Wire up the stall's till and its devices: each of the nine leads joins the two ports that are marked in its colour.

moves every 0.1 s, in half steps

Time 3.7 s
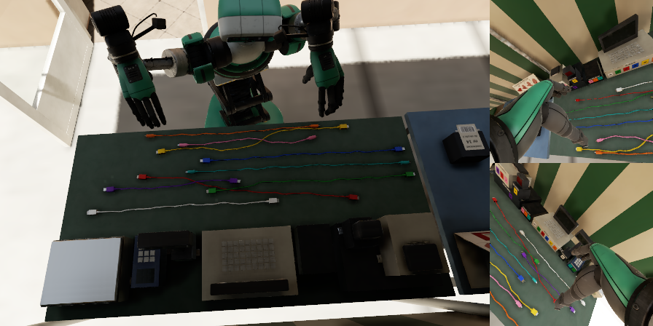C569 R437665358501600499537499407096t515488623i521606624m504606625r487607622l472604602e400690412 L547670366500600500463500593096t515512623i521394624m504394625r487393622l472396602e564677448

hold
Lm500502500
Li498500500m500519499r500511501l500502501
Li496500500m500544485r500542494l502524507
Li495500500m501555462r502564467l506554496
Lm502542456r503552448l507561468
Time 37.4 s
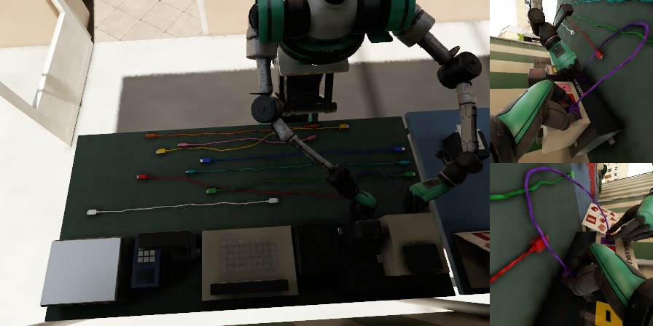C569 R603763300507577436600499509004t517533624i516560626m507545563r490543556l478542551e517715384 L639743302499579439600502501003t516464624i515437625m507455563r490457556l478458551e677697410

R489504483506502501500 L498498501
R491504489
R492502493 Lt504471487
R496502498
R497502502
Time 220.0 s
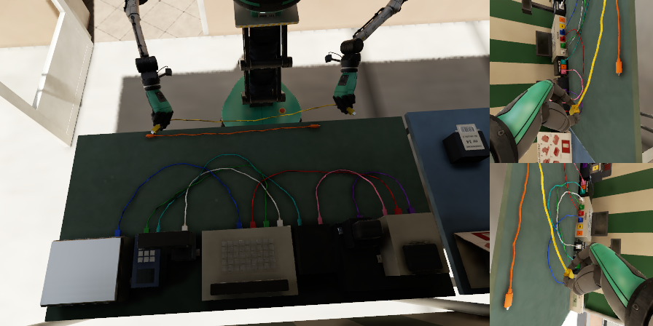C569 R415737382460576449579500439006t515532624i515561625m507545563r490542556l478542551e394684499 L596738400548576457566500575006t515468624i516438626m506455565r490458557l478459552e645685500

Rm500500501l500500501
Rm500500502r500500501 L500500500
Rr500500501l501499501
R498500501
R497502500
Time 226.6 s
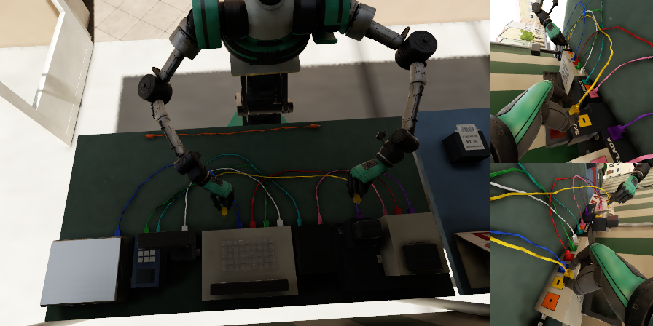C569 R479750306503576436600500506006t515532624i516562626m507545565r490542557l479541552e416717406 L589730312500577436600504506005t515468624i516439626m506455563r490457556l478458551e636685420

R501506492t501506498i500493498 Lt501492498m500500501r500500501l501501501
hold
Rm500500501r500499501l500499501 L500498503m500500502
hold
Li501509498r500501501
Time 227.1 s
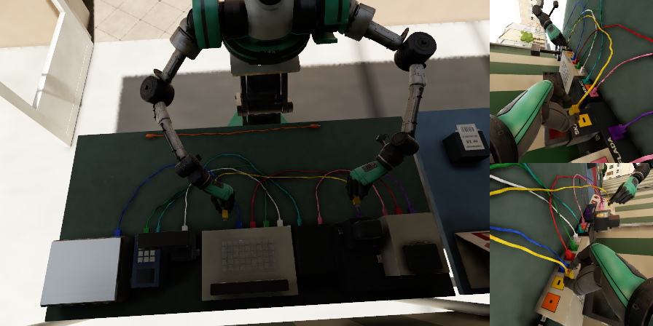C569 R479751304504576436600500506006t515532624i515562626m507545565r490542558l478541552e417717405 L589731310500577436600504505006t515468624i516438626m506455565r490457557l478459552e636685419

R498508497499500498500t501509498i501491498l501500500 L502508496502500499500t500489497i501511497r499500500
R493520495m500500499r500501499l501501499 L505520493m500500499
R491536489500498497500m500500498r500501498 L510534487503500498500t501489497i502512497m500500498r500499499l500499499
R491546482501498494500l500501499 L512544480505500496500
R494542479 L507542477506502495500r500500499
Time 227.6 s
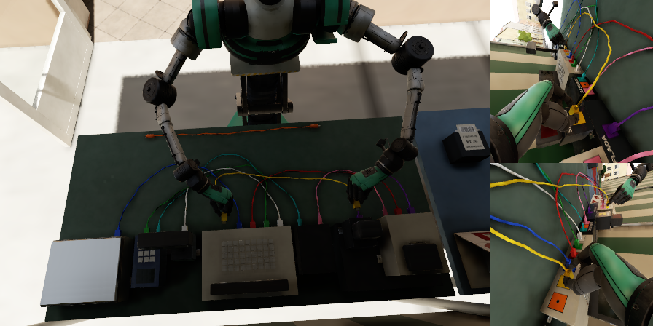C569 R478758301506576436600498507006t515532624i515561626m507545563r490543556l478542552e419719405 L591737308501578438600503505005t515468624i516439626m507455563r490457557l478458551e633688416

R501532479499498496500 L502530476
R504516482 L498516481r500500499
R504508489 L499508488500500497500
R503500495 L498502494
hold
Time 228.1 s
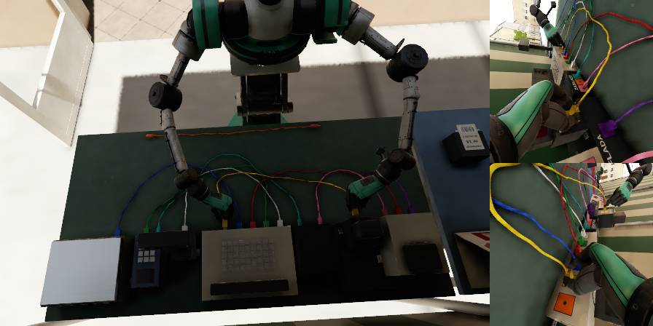C569 R479763297508576436600496508006t515532624i515561626m507545563r490543556l478542551e424721402 L591742303502579439600500504005t515468624i516439627m507455563r490457556l478458551e630690411

hold
R500498500
hold
hold
R502500499 L499500498500498503500
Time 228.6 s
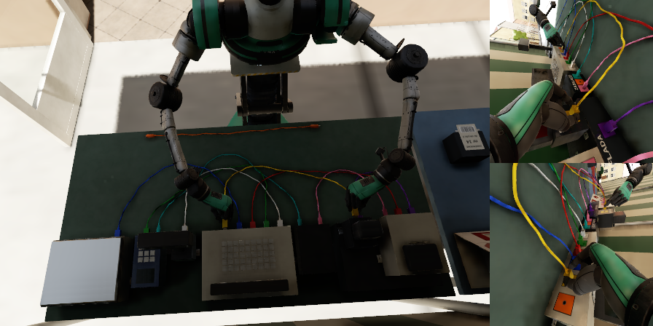C569 R479762297508576435600496508006t515532624i515561626m507545563r490543556l478542551e424721402 L590742303502579439600500504005t515468624i516439627m507455563r490457556l478458551e630690411

R503502495501498502500 L496500495497498505500
R502502493 L495502494
R502502493 L497502492
R503500495 L498502494
R503500495 L498502494
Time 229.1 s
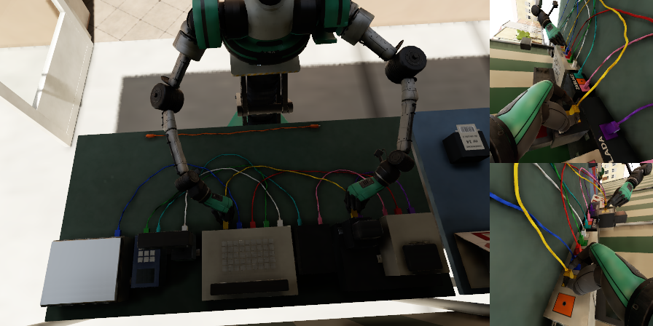C569 R479763296508576436600497509006t515532624i515561626m507545563r490543556l478542551e425721401 L590743302501579438600502505005t515468624i516439627m507455563r490457556l478458551e629691411

R501500494 L501500494
R498500494 L502498493
R497498492 L504498492t500487496i501513495
R497500490t500511497i502489496 L503498490t500485496i502515495
Rt500513496i502487495 Lt500483494i502517494
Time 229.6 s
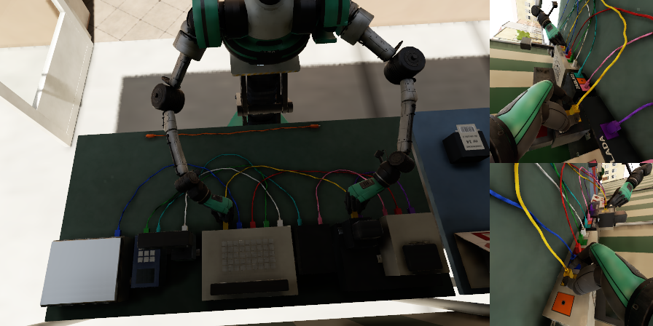C569 R479763295509576436600497509006t516532624i515561626m507545563r490543556l478542551e426720400 L590743301501579438600502504005t516468624i515439626m507455563r490457556l478458551e628691410

Rt500515496i502485495 L502500493t500481494i503519494
Rt501517494i503484494 Lt501479492i504521492
Rt501518494i503482494 Li504522491
Rt501519493i504480493
Ri503480493
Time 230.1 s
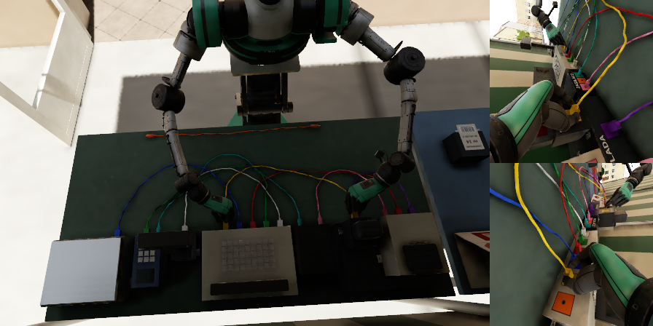C569 R479763295509576436600497509005t516533624i516561626m507545563r490543556l478542551e427720399 L590742301501579438600502504004t516467624i516439626m507455563r490457556l478458551e628691410

hold
hold
R500498490506500501500t501521492i503477490 L503500488506500501500t501476491i504525490
R498496484513500500500t502527488i505471486 L506498482511500501500t502470487i506531486
R497494480518498501500t502528488i504470486 L506496478514502502500i505532485
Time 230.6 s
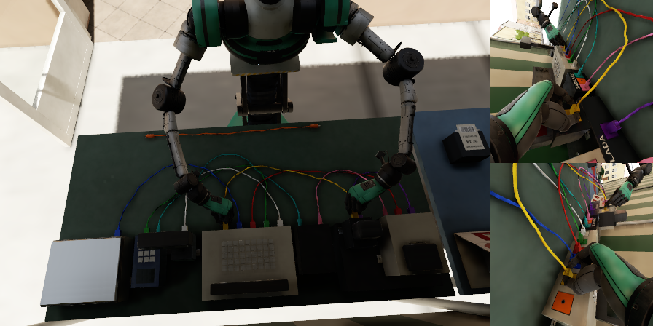C569 R479762294509579439599496509004t517533624i518561626m507545563r490543556l478542551e428719397 L590742300500581441600503504004t517466624i518439626m507455563r490457556l478458551e626691407

R497498480516498500500 L506500478510502500500
R498504481496500501500 L506508482492500499500
R498514484474500500500 L506514488473498498500e522512528
R496520485462502497500 L505520491462498500500t502471487i506533484e531520539
R496518485465502497500 L505518491463500498500
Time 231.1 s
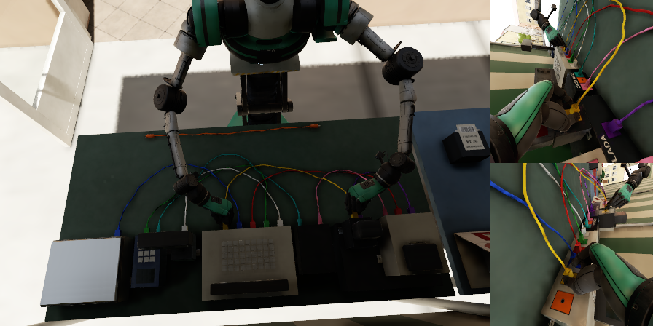C569 R479763293510576436599497512004t517534624i516561625m507545563r490543556l478542551e428721399 L590743300500577436600503502004t517466624i516439626m507455563r490457556l478458551e628692410

R497508487490502500500 L506508485489498499500
R496496482514502502500 L506494482516498500500
R495496481518502501500 L507492479521498501500
R495500484510502500500
hold
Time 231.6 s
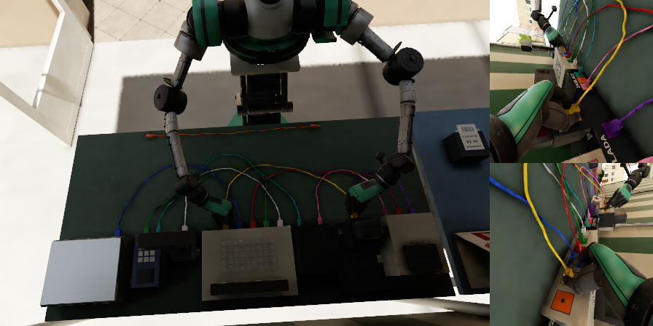C569 R479763293510576435599497511004t517534624i515561626m507545563r490543556l478542551e429720398 L590743300499577436600503502003t517466624i516439626m507456563r490457556l478458551e627692409

hold
L508498481507498499500
Rt500527488i506470486 L508496478516498500500
L509494475521498501500
L509496475518496501500
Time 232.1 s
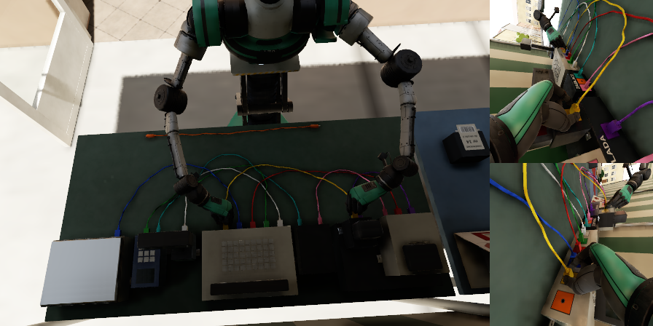C569 R479763293510576436599496511004t517534624i515561626m507545563r490543556l478542551e429720398 L590742300498581442600503502003t518466624i516439626m507456563r490457556l478458551e624691405

R496502485 L508504481499496498500
L507510487475498497500
L507516489460498498500
L508516491463498498500
L507506489490498500500e506502508
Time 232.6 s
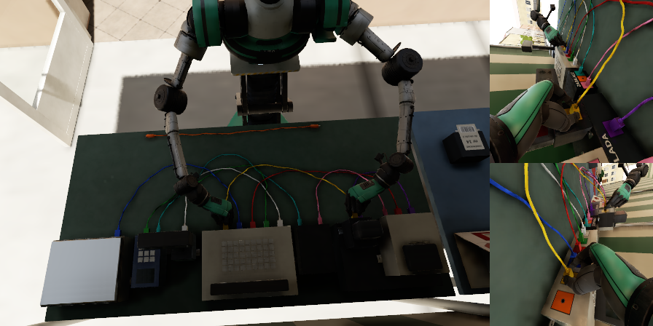C569 R479763293510576436599496511004t517534623i515561626m507545563r490543556l478542551e429720398 L590743299499574432600502502003t517466624i516439626m507456563r490457556l478458551e628694411

L508500484516498500500e484482477
L506498482520498500500
Rt500527488
Rt499527488
L507502487
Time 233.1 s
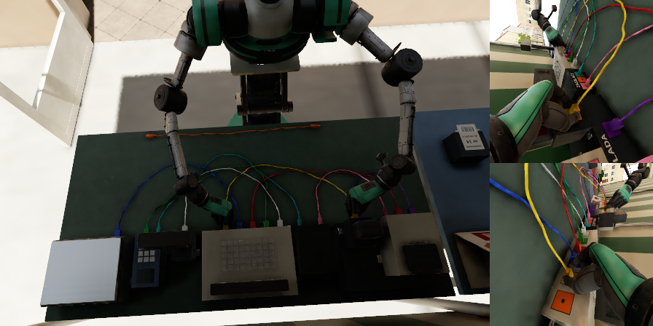C569 R479763293510576436599496511004t516534623i515561626m507545563r490543556l478542551e429720398 L590743299499578437600502502003t517466624i515439626m507456563r490457556l478458551e626691407

L507502487501496502500
R495500484506502501500 L509500483506496501500
R494500479508502501500 L510498480510498500500
R496504478496500501500 L511502481496498498500
R495508481482502499500t502527488e491508512 L509508483480498498500
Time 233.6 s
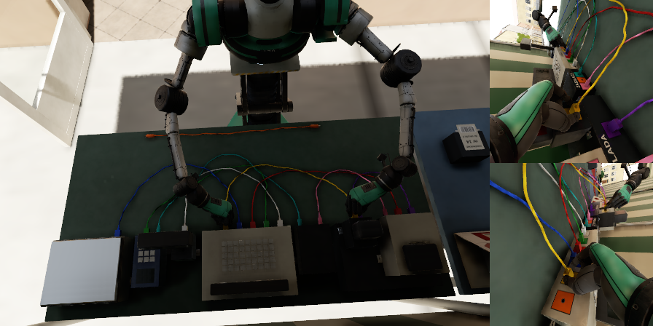C569 R479763293510578438599496511004t517534623i515561626m507545563r490543556l478542551e430719396 L590743299499580439600503502003t518466624i516438626m507456563r490457556l478458551e624691406

R495506481487502500500 L509506483486498498500
R496504478501502502500 L511502481503496500500
R496502482506502501500 L508500484
R496502488 L507500489
R497502492 L503500495500498500500
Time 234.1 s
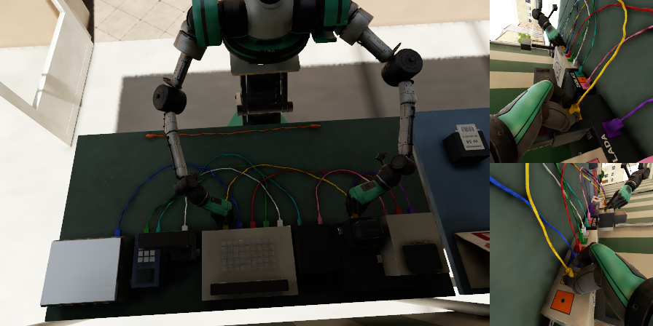C569 R479763293510576435599497511004t517534623i515562626m507545563r490543556l478542551e428719397 L590743299499578437600503502003t517466624i516438626m507456563r490457556l478458551e626692408

R499500498500502500500 L502500499
R498500501 L501500502
R501500504 L499498506
L499498506
Rt502525490i505473488l500500499
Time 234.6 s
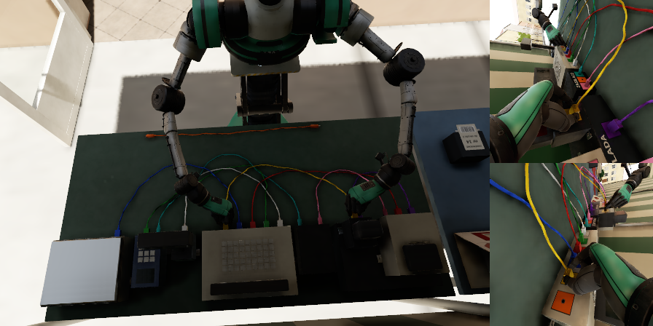C569 R479763293510576435599496511004t516534624i515561626m507545563r490543556l478542551e427720399 L590743299500578437600503503004t516466624i515439626m507456563r490457556l478458551e627691409

R500498503t502517494i504480493m500501499r500501499
Rt501512496i502485495
Rt501509497i501489496 Lt503477491i505525490
Rt500503499i499496499m500499501r500499500 Lt501492498i501509498
Rt500501500i501500500m500499501 Lt500501500i500499500
Rt501500500i500501500 Lt500501500i500499500
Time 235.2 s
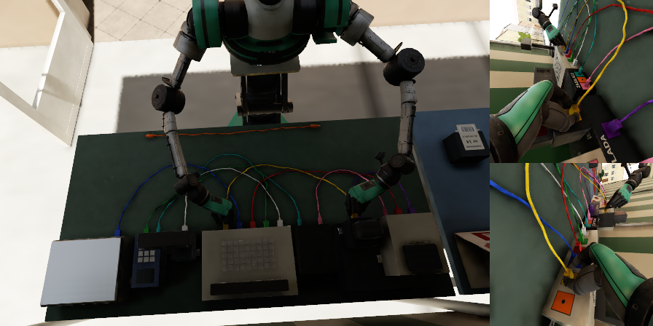C569 R479763293510576435599497511006t515532624i515562626m507545562r490543555l478542550e427720399 L590743299500578437600503503005t515467624i515438626m507456563r490457556l478458551e627691409

Rt500499500i500501500 Lt500501499i500499499
Rt501498500i500502500 Lt501502499i500498499
Rt500495500i500505500m500500502r500500502l500499501 Lt501505500i500495500m500500502r500501501l500501501
Ri500504499m500498504r500498506l501497503 Lt500506501i500495500m500502504r500500503l500500503
Ri500502499m500499507r500499505l500499504 Lt499504501i500498500m500501507r500501504l500501504
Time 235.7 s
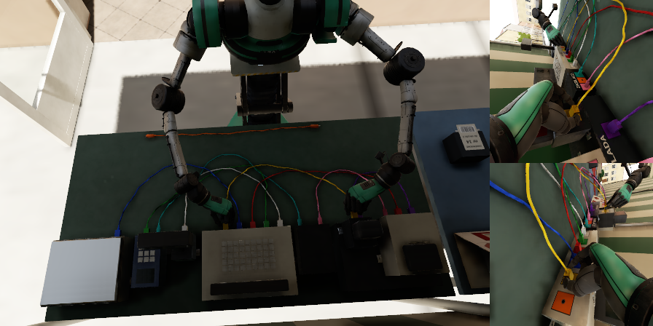C569 R479763294510576435599497511013t515528624i515567626m507544565r490542558l478541552e427720399 L590743300500578437600503503013t516473624i515432626m507456565r490458557l478459552e628691409

R500500500l501498504 Lt499501500m500500504r500502507l501503504
Rm499500506r500498503l501499505 Lm500500503l501502505
Rm499500505r500498504 Lm500500502r500501504
Rm500500502l500500503 Lr500500502
R500496503m500501502l500500502 L501496504m500500502r500500502l500500502
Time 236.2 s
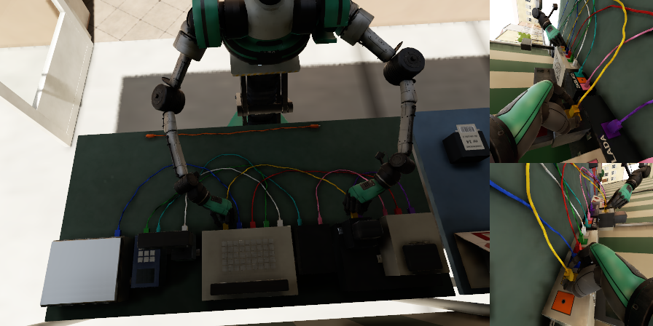C569 R479763294510576435599497511014t515526624i516568625m506543573r490539564l479539558e427720399 L590743300500578437600503503014t515474624i515432626m507457570r490460564l479461558e628691409

R499490508r500501501 L500490510m500500502
R498476524r500501501 L498476524m500500502
R499464541500502500500r500501501 L496466541m500500502
R499458557500508500500 L496460556500492500500m500500502
R499458564500518500500 L495462562500482500500m499499502e543464558
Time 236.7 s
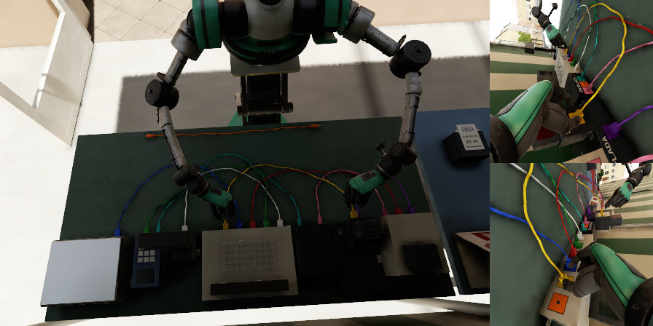C569 R479757301508576435600497508014t515526624i516568625m506544574r490540566l479539559e419719405 L590737307501578437600503505014t515474624i515432626m507457573r490460566l478461560e633688416

R500466558501528502500 L493470553502472499500
R499474547501536502500 L495480539502464499500
R493478536502540499500 L498488530500460500500
R487480533502542499500 L501494530500460500500
R478482527500542500500 L506496531500460500500
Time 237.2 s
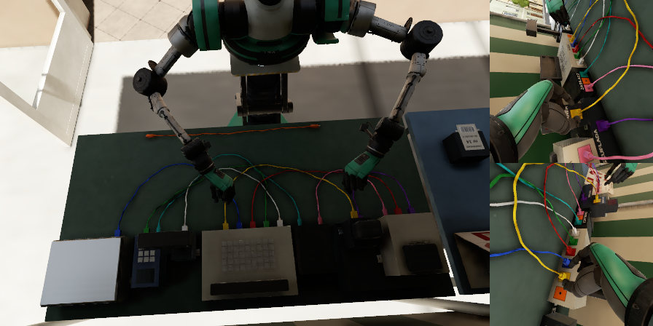C569 R477751312490576436598497482014t515526624i516568625m506544574r490540566l479539559e409716415 L590732317518578440595502531014t515474624i515432626m506456574r490460566l478461560e640680427

R471484525500542500500 L511500530500458500500
R465488517501542502500 L517506525500458500500
R463490511501542502500 L518510519500458500500
R461494505501542502500 L522512516500458500500
R460494504500542500500 L523514513500458500500
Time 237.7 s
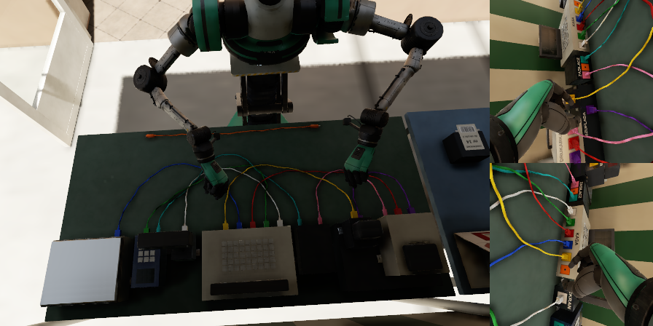C569 R467747317466576445583498445014t515526624i516568625m506544574r490540566l479539559e408719419 L594734325540578451576501565014t515474624i515432626m506456574r490460566l478461560e641681431

R458494505500542500500 L524516512502458499500
R461494505501542502500 L523518510502458499500
R460496504501542502500 L523518510499460498500
R460496504501542502500 L522518508499460498500
R458496505501540502500 L523518510502460499500e489504476
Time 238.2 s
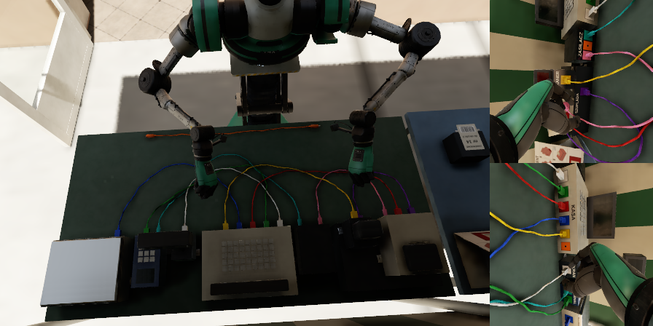C569 R456746319449577462558498418014t515526624i516568625m506544574r490540566l479539559e412723419 L601738328555577469548501588014t515474624i515432626m506456574r490460566l478461560e640684428

R458494502501540502500 L525518509502458499500e488500471
R458494502501542502500 L525518509502458499500e486506473
R458494502501542502500 L523520510502460499500
R458492502501542502500 L525518509500460500500
R460496504501540502500 L525518509499460498500
